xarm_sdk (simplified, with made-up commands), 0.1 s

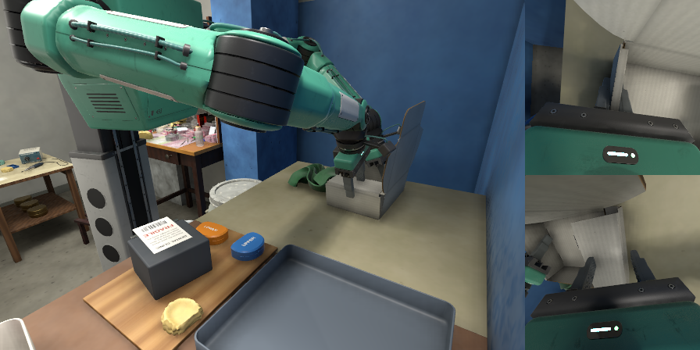R 590 92 84, 14 31 -94, -34 -88 -34, 60. L 696 294 20, 43 -16 -89, -36 -93 0, 9. Base. Camera 579 -649 396, -30 88 -37, 95 31 -3
right.set_servo_cartesian([590.2, 92.2, 83.5, -159.9, -1.0, -21.3])
right.set_gripper_position(460)
left.set_servo_cartesian([696.1, 294.4, 20.1, -179.7, -27.1, -21.2])
left.set_gripper_position(71)
base.move(0.0, 0.0, 0.0)

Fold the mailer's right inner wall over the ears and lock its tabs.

right.set_servo_cartesian([602.0, 103.5, 66.6, -165.4, -6.1, -21.2])
right.set_gripper_position(405)
left.set_servo_cartesian([696.3, 293.5, 13.7, -179.9, -28.1, -20.9])
left.set_gripper_position(54)
